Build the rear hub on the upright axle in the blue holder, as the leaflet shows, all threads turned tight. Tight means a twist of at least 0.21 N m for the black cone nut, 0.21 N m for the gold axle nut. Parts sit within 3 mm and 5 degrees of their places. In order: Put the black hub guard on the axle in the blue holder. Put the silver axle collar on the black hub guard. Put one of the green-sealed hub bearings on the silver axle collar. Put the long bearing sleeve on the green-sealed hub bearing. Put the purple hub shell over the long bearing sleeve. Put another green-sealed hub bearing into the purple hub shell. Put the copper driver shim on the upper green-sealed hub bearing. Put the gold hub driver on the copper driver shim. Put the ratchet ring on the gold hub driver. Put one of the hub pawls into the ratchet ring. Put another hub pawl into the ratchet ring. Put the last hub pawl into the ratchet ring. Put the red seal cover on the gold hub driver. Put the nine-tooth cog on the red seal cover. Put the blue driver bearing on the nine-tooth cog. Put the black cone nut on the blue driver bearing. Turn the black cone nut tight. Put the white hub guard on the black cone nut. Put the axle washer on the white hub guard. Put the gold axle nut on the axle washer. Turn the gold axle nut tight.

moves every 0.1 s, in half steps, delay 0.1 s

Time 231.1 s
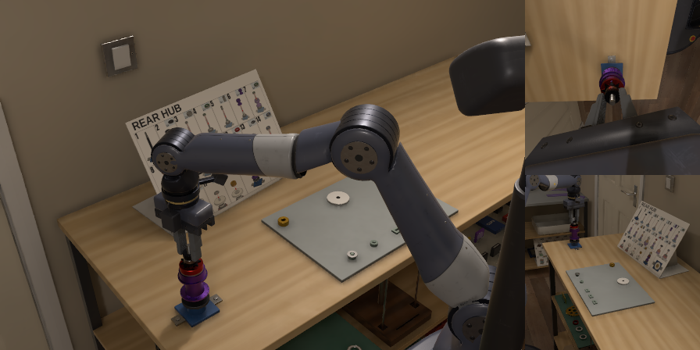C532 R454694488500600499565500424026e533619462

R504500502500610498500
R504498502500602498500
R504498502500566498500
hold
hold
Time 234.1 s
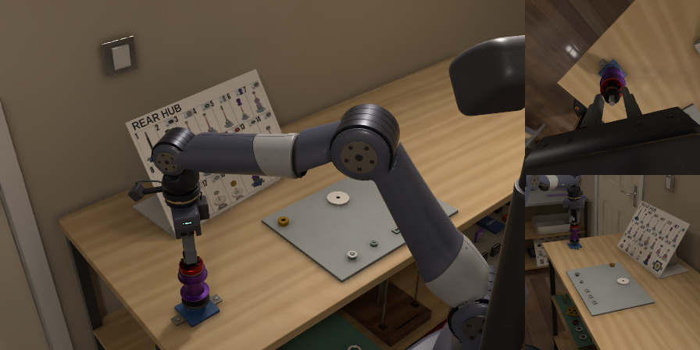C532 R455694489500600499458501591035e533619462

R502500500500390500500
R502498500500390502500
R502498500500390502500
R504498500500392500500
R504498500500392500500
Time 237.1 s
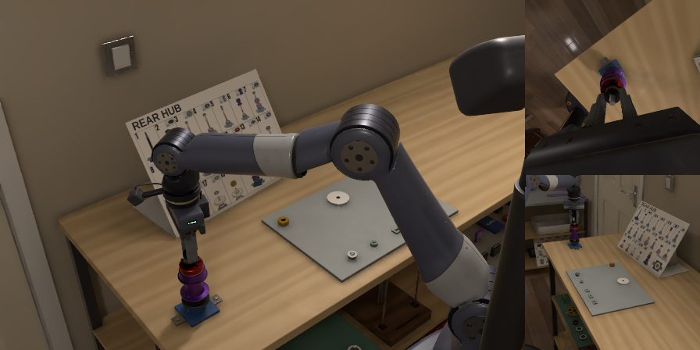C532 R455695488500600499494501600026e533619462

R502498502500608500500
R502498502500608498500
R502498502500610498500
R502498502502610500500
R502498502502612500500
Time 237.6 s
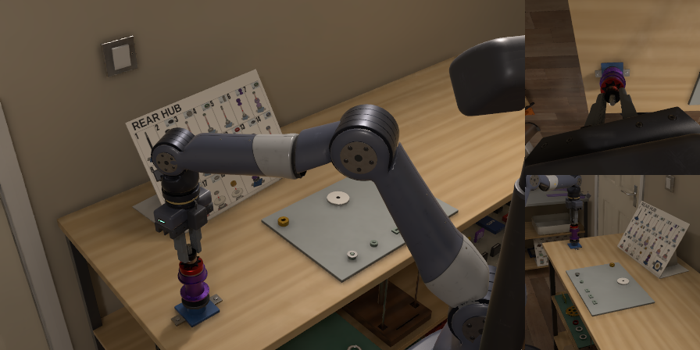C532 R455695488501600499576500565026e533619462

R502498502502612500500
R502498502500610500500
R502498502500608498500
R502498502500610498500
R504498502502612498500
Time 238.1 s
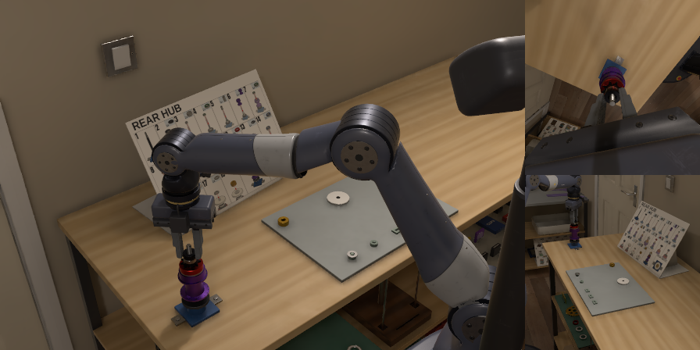C532 R454695488500600499590500457026e533620462

R504498502502610498500
R504498502500608498500
R504498502500608498500
R504498502500610498500
R504498502500584498500
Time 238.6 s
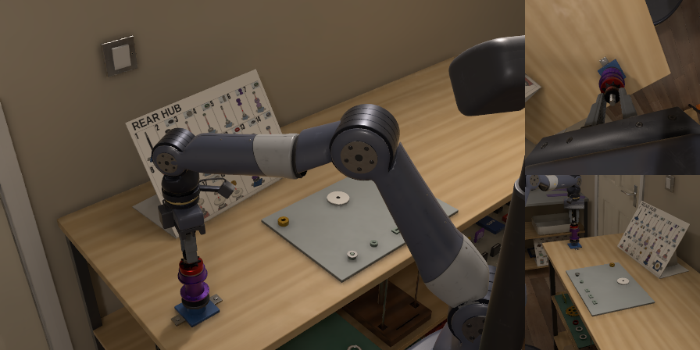C532 R454695488500600499509499400026e533619462

R504498502500542500500
hold
hold
R504498502500500500510
R504498502500500500509
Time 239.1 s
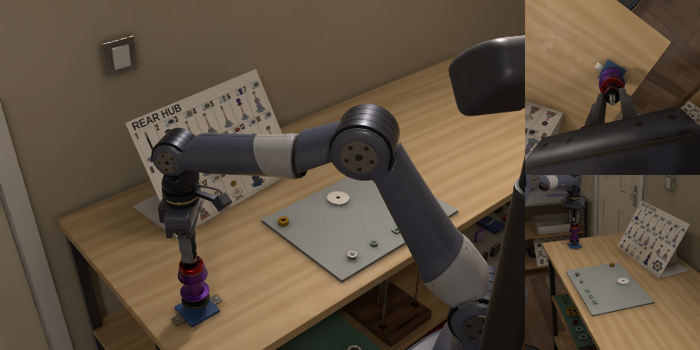C532 R454695488500600499490499401028e533619462

hold
R502498498500498500500
R502498498500490500500
R502498500500454500500
R502498500500414500500
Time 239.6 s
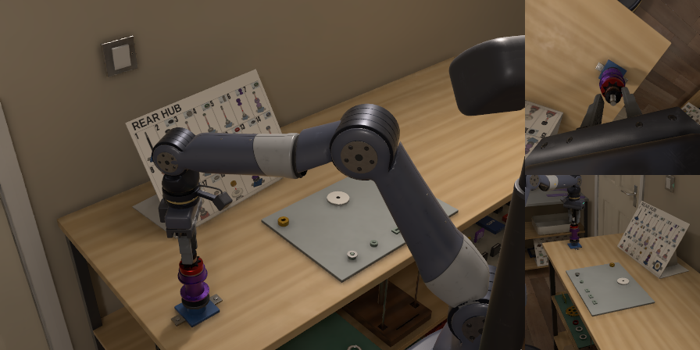C532 R455695489500600499497499400035e533620462

R502500500500394500500
R504500500500390502500
R504498500500392502500
R504496500500392502500
R502498500500392500500
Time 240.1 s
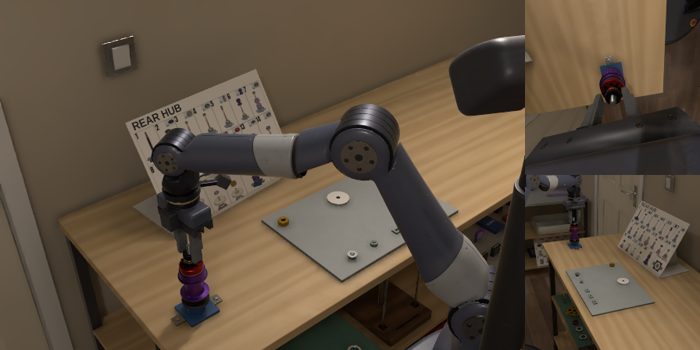C532 R455695489500600500582500443035e533619462

R502498500500392500500
R502498498500392500500
R502498498500392502500
R502498500498392502500
R504498502500392500500
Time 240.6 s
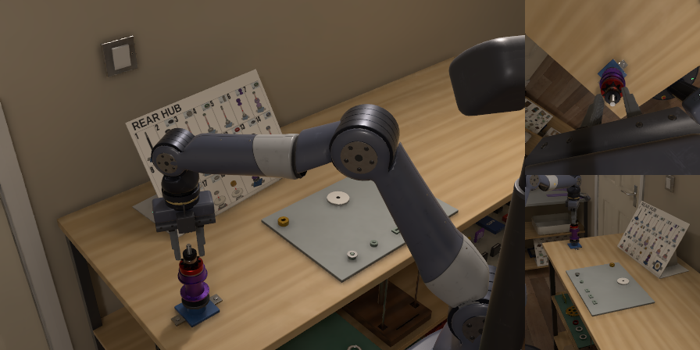C532 R454695488500600499587501549035e533619462

R504498500500390500500
R502498498500392500500
R502498500500390500500
R502500500500392500500
R504500500500392502500
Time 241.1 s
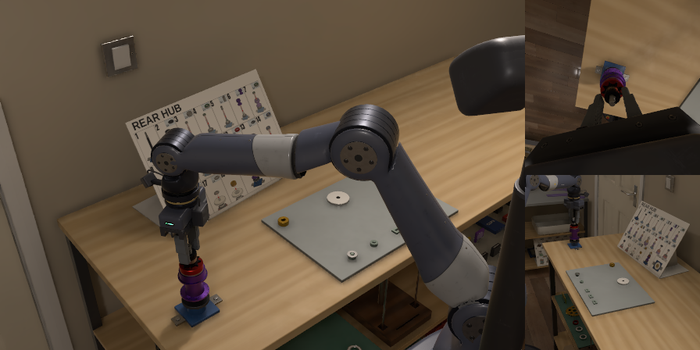C532 R454695489501600500503500600035e533620462

R504498500500390502500
R502496500500392500500
R502498500500392500500
R502500500500390500500
R504498500500392500500
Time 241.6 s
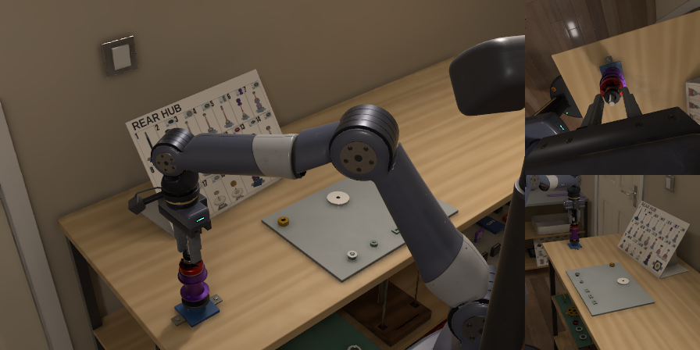C532 R455695489500600500422501562035e533620462

R502498500500392502500
R502498500498392502500
R504498500500390500500
R504498500500398500500
R502498500500438500500
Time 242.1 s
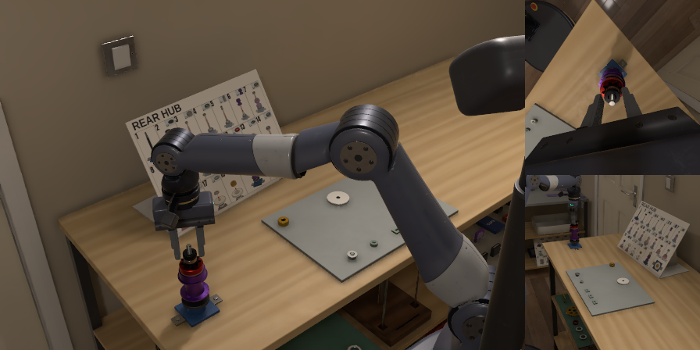C532 R455695489501600500406500466035e533620462

R502498500500478502500
hold
R504498500500500500465
hold
R502498500
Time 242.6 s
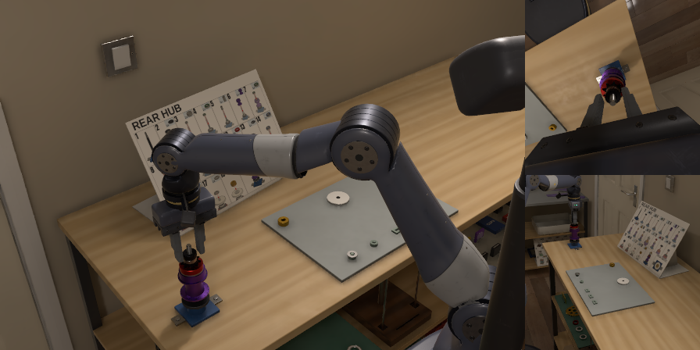C532 R455695489500600500414500449030e533620462

hold
R504498500500508500500
R504498500500546500500
R504498500500586500500
R504498500500606500500
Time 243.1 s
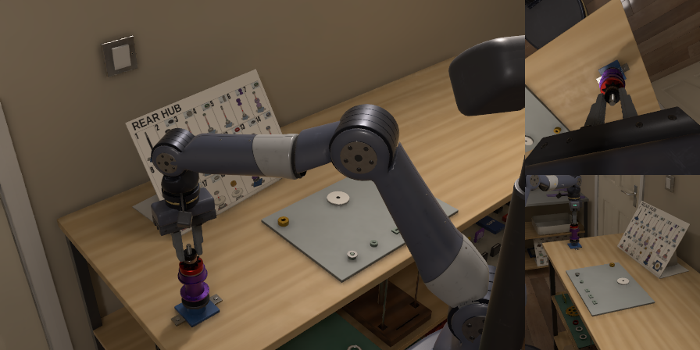C532 R455695488500600500404500471027e533619462

R502498500500608500500
R502498500500608498500
R502498500500606498500
R502498500500608498500
R502498500500606500500
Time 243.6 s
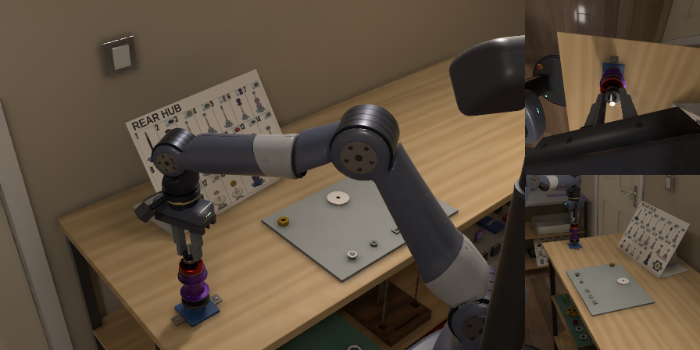C532 R455695488500600499432501573027e533620462

R502498500500608500500
R502498502500610500500
R502498502500608500500
R502498502500608500500
R502498502500608500500
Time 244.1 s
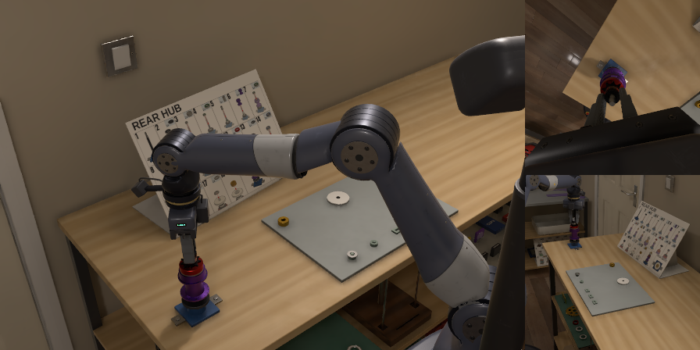C532 R455695488500600499517501599027e533619462

R502498502500608500500
R502498502500606498500
R502498502500608498500
R502498502502608500500
R502498502502608500500
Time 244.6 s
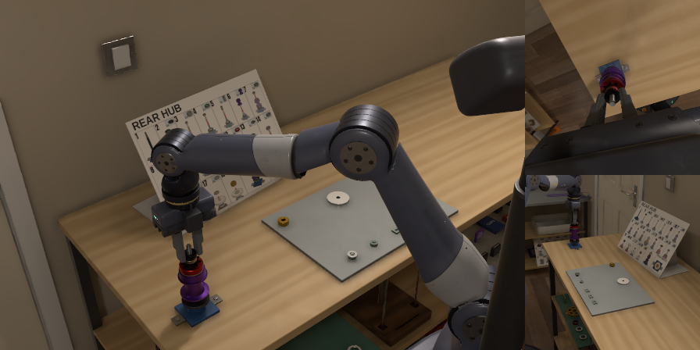C532 R455695488500600499593500537027e533620462

R502498502502608500500
R502498502500608500500
R504498502500608498500
R502498502500608498500
R502498500500610500500
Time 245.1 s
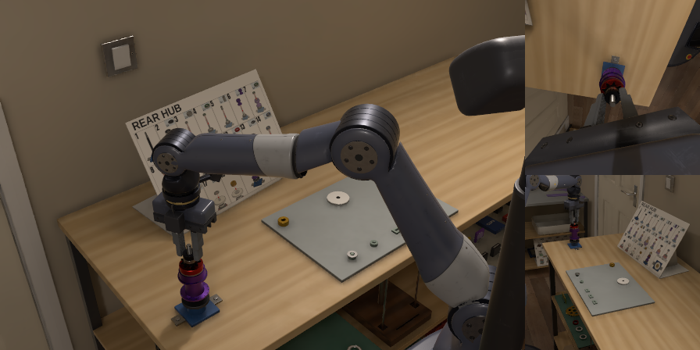C532 R455695489500600499580499441028e533620462

R502498500502604500500
R502498502502572500500
R500498500500536500500
R502498502500516500500
R502498502
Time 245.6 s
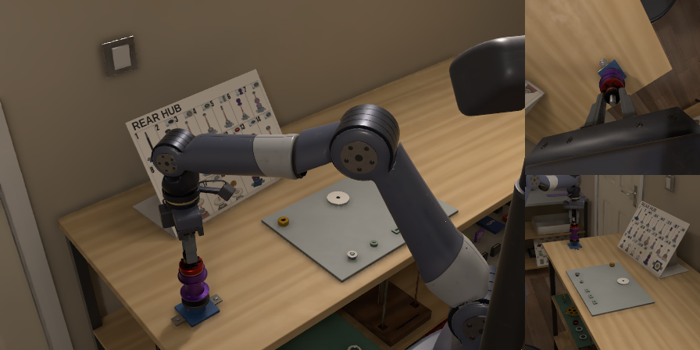C532 R455695488501600499527499404026e533620462

hold
hold
R502498502500508502500
R502498502500516502500
R502498502500518500500
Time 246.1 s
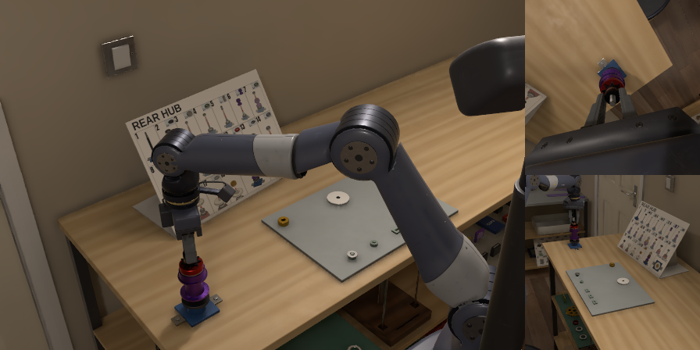C532 R455695488500600499521499402026e533619462

R502498502500514500500
hold
hold
R502498502500504500512
hold
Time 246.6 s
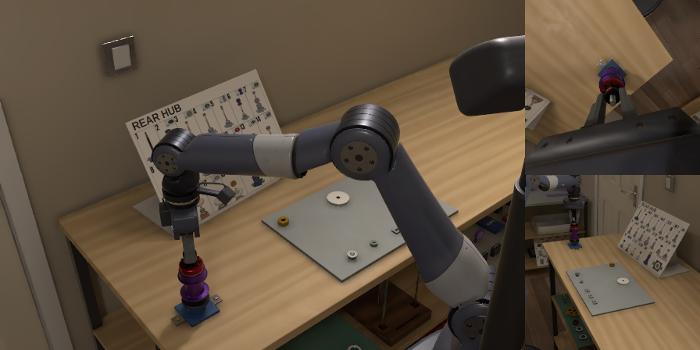C532 R455695489500600499515499401036e533620462

hold
hold
R502494498
R502474498
R506452503500498500534
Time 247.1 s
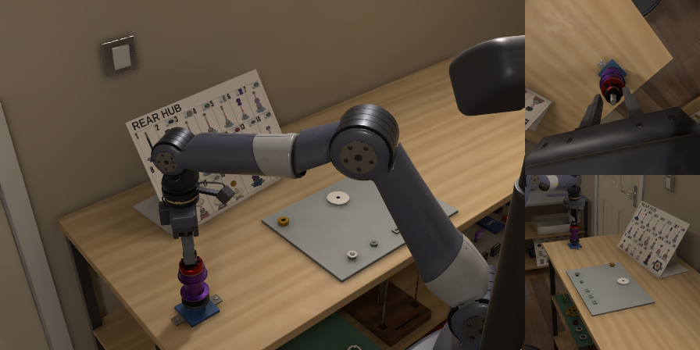C532 R454693489500600499514499401038e533619462

R522450522500488500500
R540460542500478500500
R553488556500470500500
R560510562502466500500
R562522563500464500500
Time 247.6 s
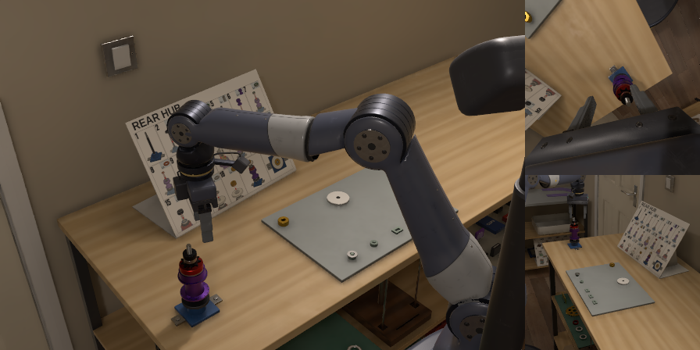C532 R467687502500600500538500408072e540615465

R560522562500464500500
R560522564500466500500
R562522567500466500500
R562522565502464500500
R560522562502464500500
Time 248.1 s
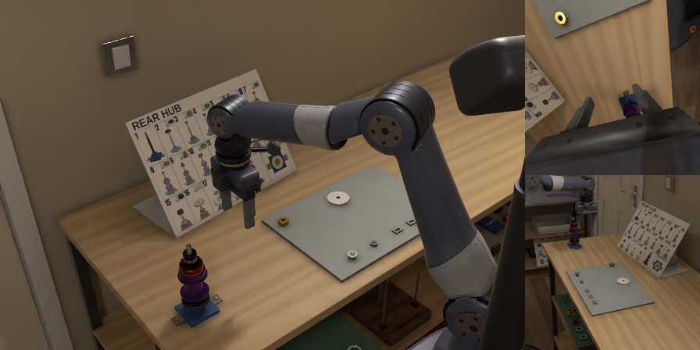C532 R481693518500600500564500424072e548613471

R560522564500464500500
R560522564500466500500
R562522565500466500500
R560522564502464500500
R560522562502464500500
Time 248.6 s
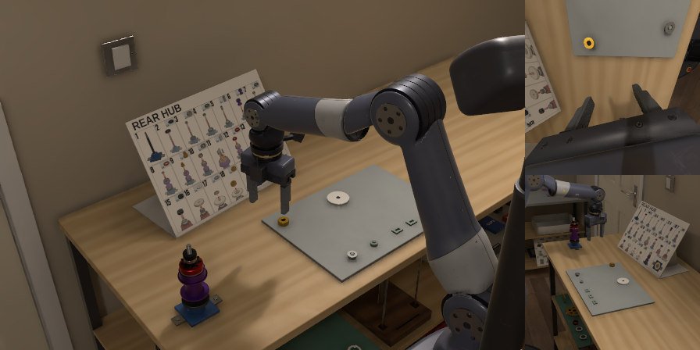C532 R499700537500600500588500452072e553614478

R560522562500464500500
R560522564500464500500
R560522564502466500500
R560522564502466500500
R560522562500464498500
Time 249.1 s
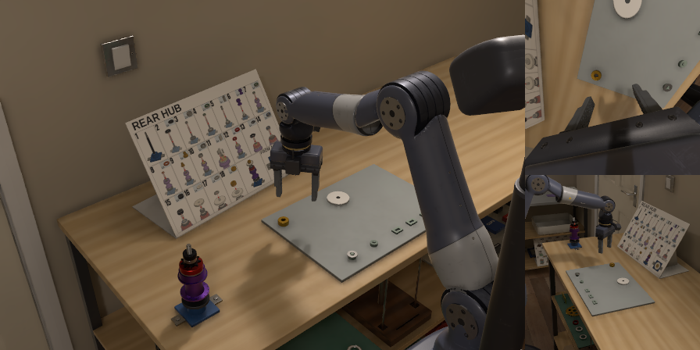C532 R513706553499600500598501481072e557617488

R560522562500464498500
R560522562500466500500
R560522564502464500500
R560524564502464500500
R560526564500466500500
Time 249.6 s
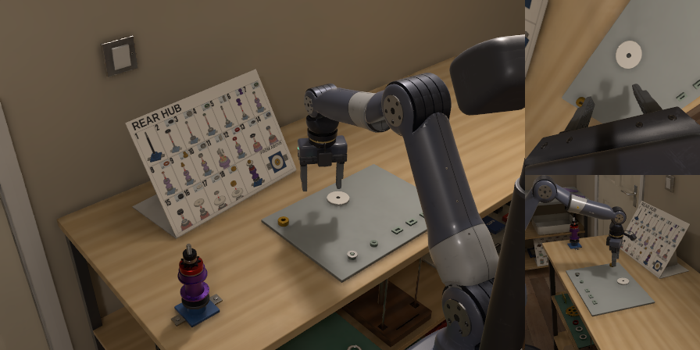C532 R529713571500600500599500515072e561623499

R556530558500468500500
R540534540502476500500
R524536523502486500500
R509522509
R502506502
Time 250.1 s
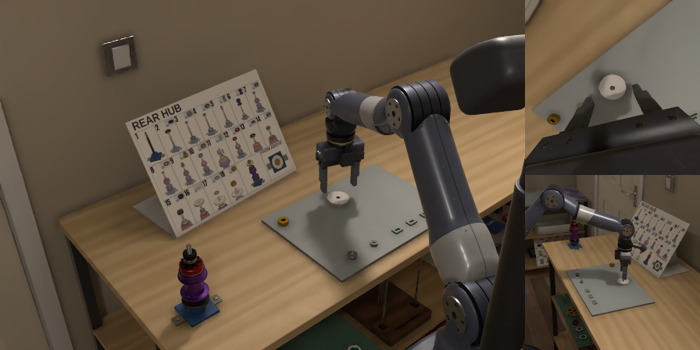C532 R539721581500600500594500533072e563630507

hold
hold
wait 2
R500498496
hold
hold
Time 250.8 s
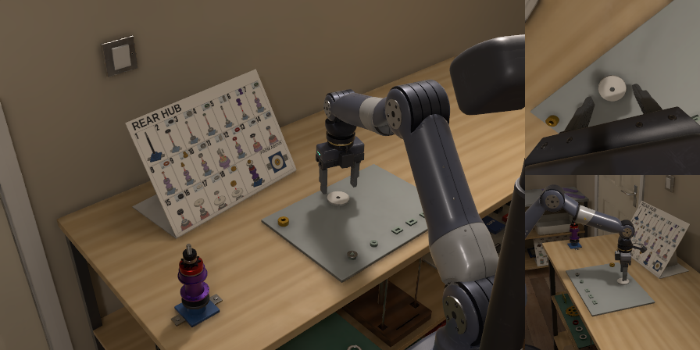C532 R538721581500600500594500533072e563629507

hold
R500516498
R500532498
R500534498
R502524498
R502514500
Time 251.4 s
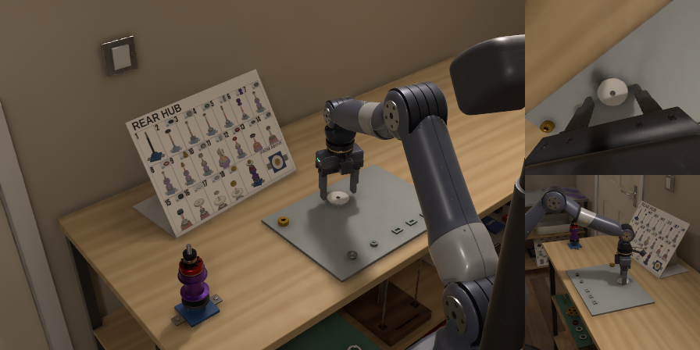C532 R538728581500600500594500533072e562631509

R502510500
hold
R500500498
R500498498500500500460
R500498498500500500460
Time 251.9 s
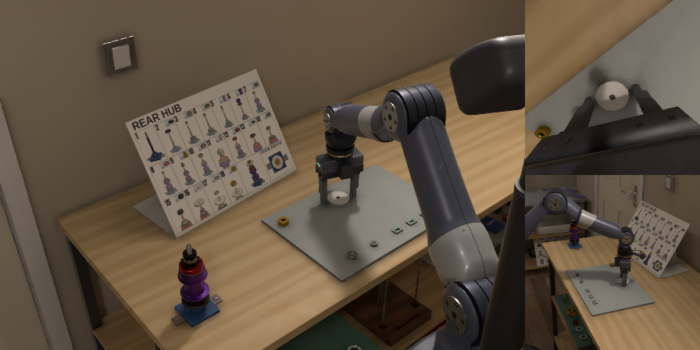C532 R538729581500600500594500533072e562632510

R502498498500500500460
R502498498500500500460
R500498498500500500490
R500498498500500500490
R500498498500500500490
hold
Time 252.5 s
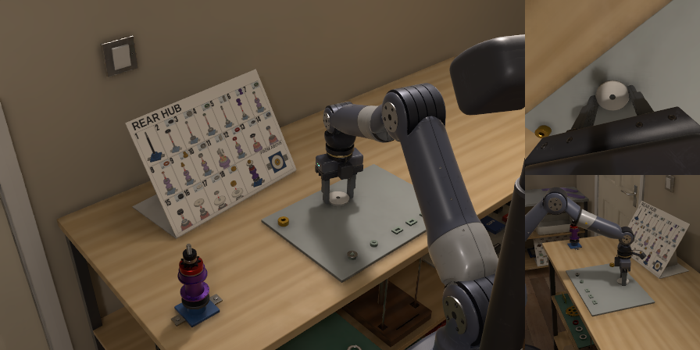C532 R538729581500600500594500533057e562632510

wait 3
R502478500
R498458496500498500500
R477454471500492500500
R453464447500486500500
R439476429500480500500
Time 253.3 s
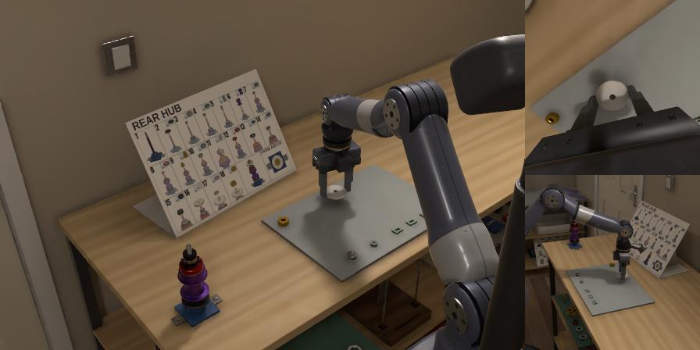C532 R533721575500600500592500538057e561627504

R434488423500478500500
R432492421500478500500
R432490421498478500500
R432486423498478500500
R434482423500478500500
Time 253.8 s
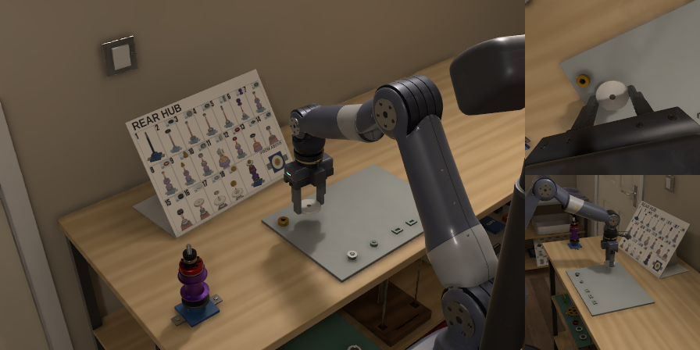C532 R512718552501600500581499558057e554620492

R435474425500478502500
R435466425498480502500
R437462427498480500500
R439456429500480500500
R439450431500480500500
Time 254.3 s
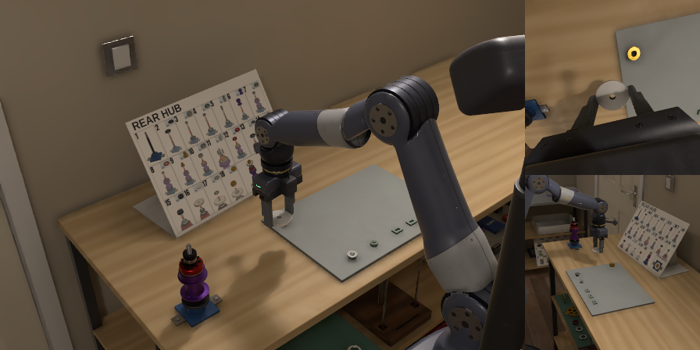C532 R496709534501600500569499572057e550616480

R442446434498482500500
R442444434498482500500
R444442436498482502500
R444438436500482502500
R446440436500482500500
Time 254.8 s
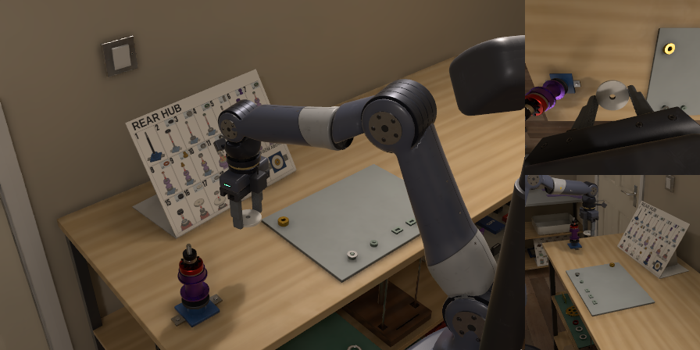C532 R478692514501600500554500584057e547614470

R444440436498480500500
R444444436498480500500
R440448434500482500500
R441456432500482500500
R439476429498480500500
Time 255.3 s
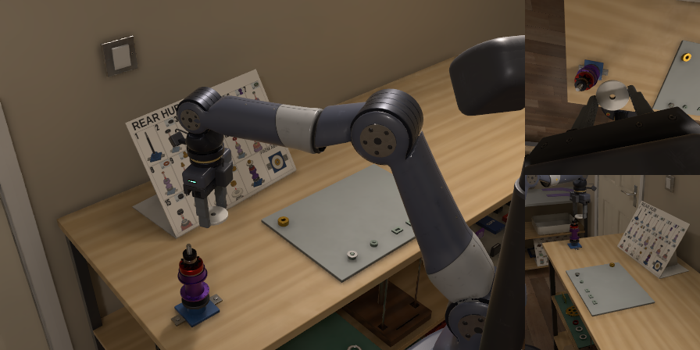C532 R463679498501600500540499592057e540616464

R442500434498480500500
R464524458500488502500
R488538483500496502500
R500528498
hold
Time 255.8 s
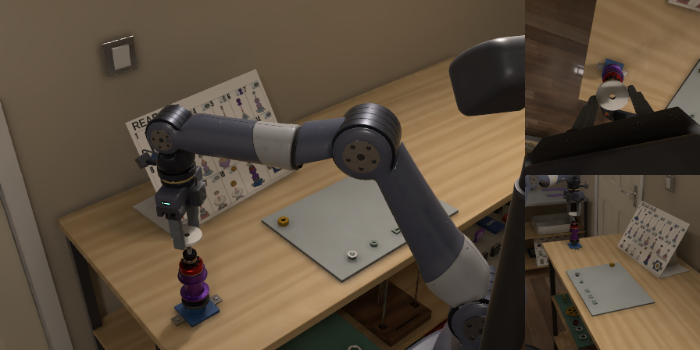C532 R454685488501600499531500595057e533619462

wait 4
R504498500
hold
R504498502
hold
hold
R502506500495500487500
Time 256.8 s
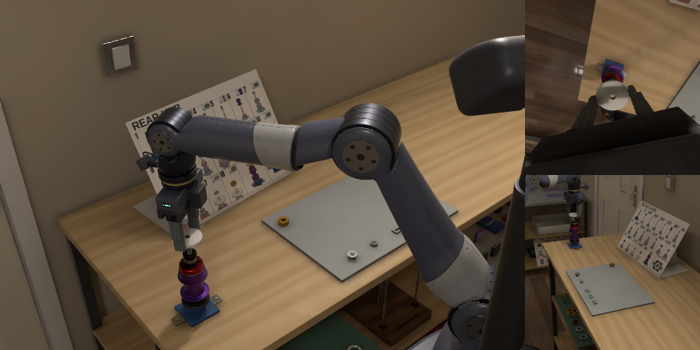C532 R455684488503600499531500595057e533619462

R502514500492500477500
R500516500496500483500
R502508500
R506502499
R508500499500500502500
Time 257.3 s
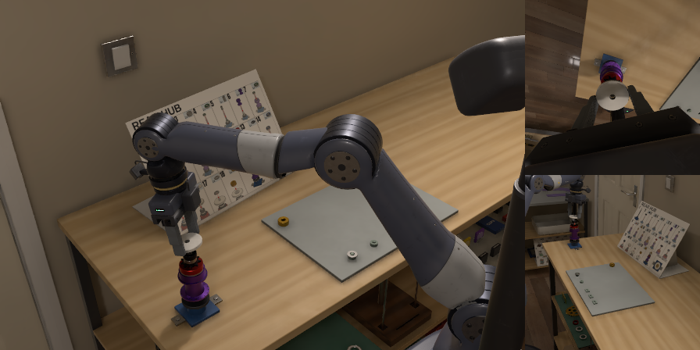C532 R454688489512599496531500595057e527624464

R506502499503500512500
R504504500508500523500
R502500500506500517500
hold
hold
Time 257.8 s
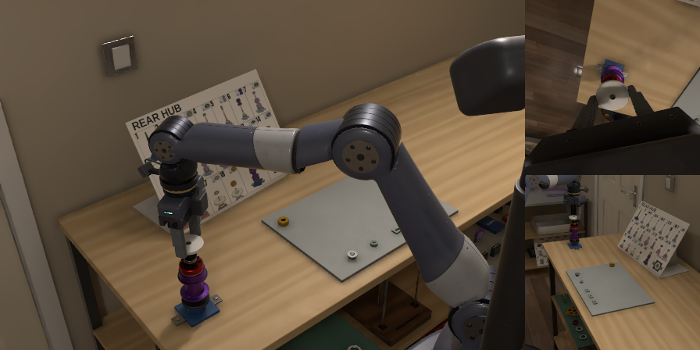C532 R455688488501600500531500595057e533619462

R502508500500500502500
R502516500
R502514500
R502510500
R504506500
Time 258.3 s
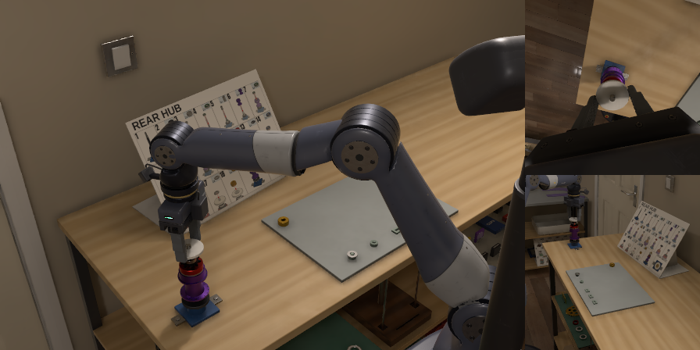C532 R454692488501600500531500595057e533619462

hold
hold
R502498500500500500511
hold
hold
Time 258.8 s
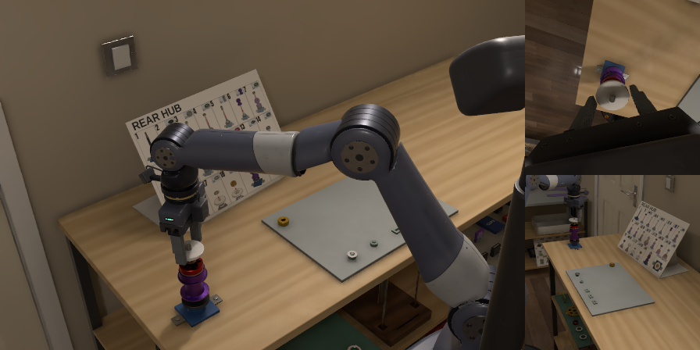C532 R454692488501600500531500595068e533619462

hold
R508488499
R519470496
R541456492500500502470
R567458491500504500500
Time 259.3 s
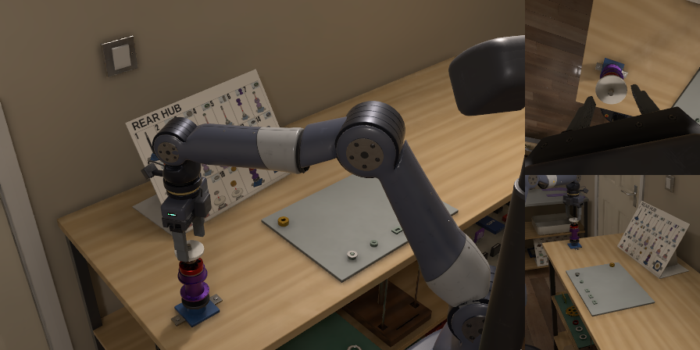C532 R460686487500600500531500595060e538616461

R584474503500510500500
R590502521500516500500
R589524535500520500500
R584534541500522500500
R582536541500524498500
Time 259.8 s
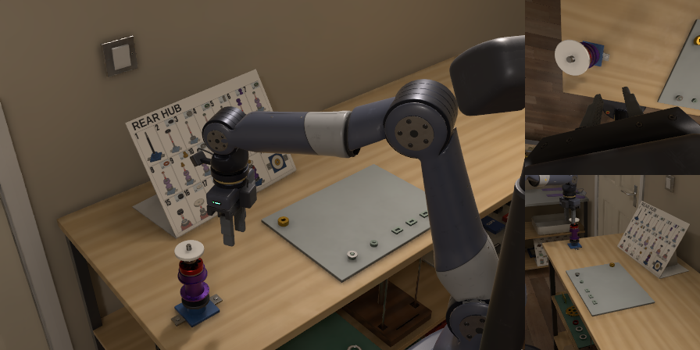C532 R484690495500600500547501588038e555607459

R584536543500524498500
R584536543500522500500
R582534543502522500500
R582536543502524500500
R584536543500524500500
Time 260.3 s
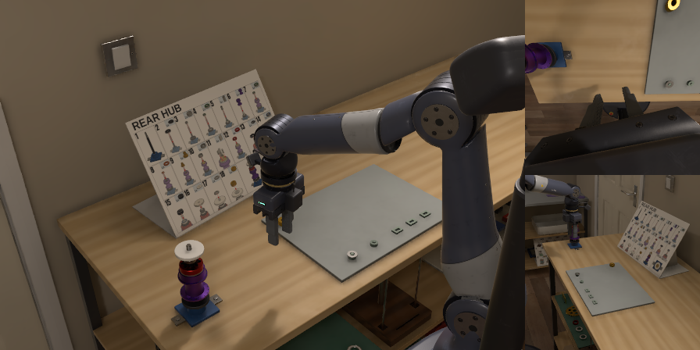C532 R504699505499600500564500577038e565605459

R584536543500522498500
R582536543500522498500
R582536541500522500500
R584538543502524500500
R580538542502522498500
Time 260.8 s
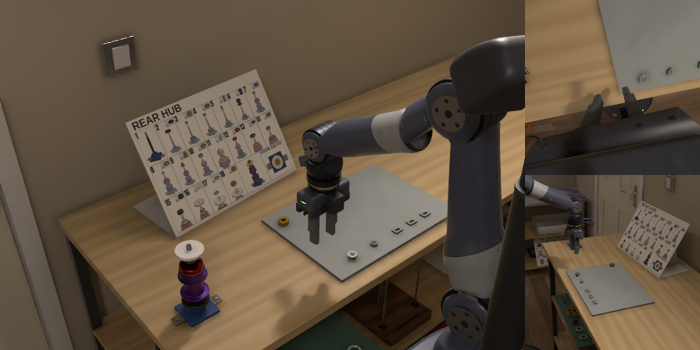C532 R529711518499600500581501559038e571604462

R578540540500522498500
R561542530500518500500
R538544520502510500500
R517532508502504498500
R506514503
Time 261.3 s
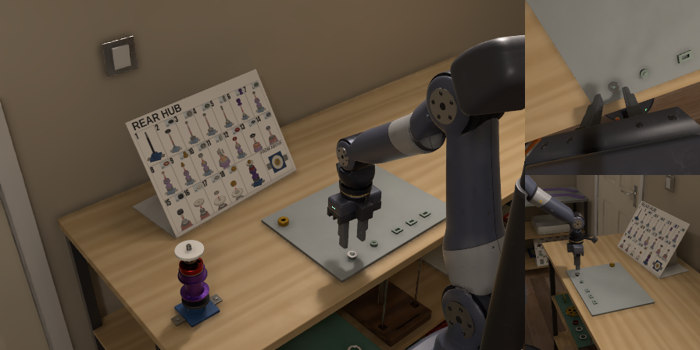C532 R540720524500600500586500550038e571606469

hold
hold
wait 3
R498500500
hold
hold
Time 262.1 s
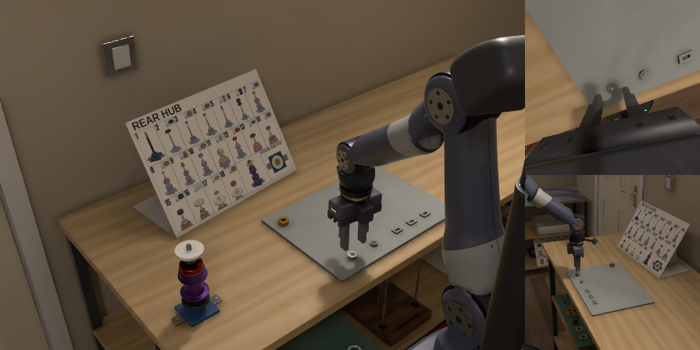C532 R540721524500600500587500550038e571606469

hold
R502516500
R502530500
R500528500
R500520500
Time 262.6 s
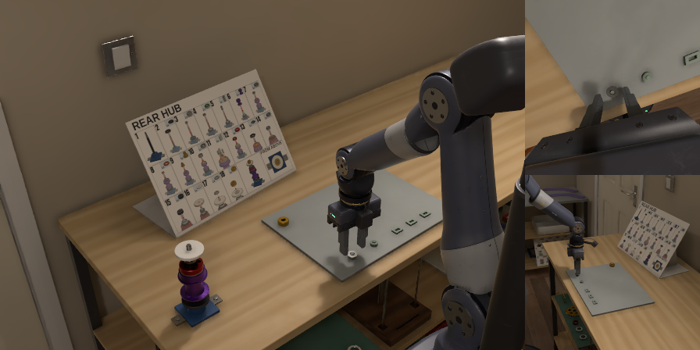C532 R540726524500600500587500550038e569607472

R502514500
R502510500
hold
hold
R500500498500500500462
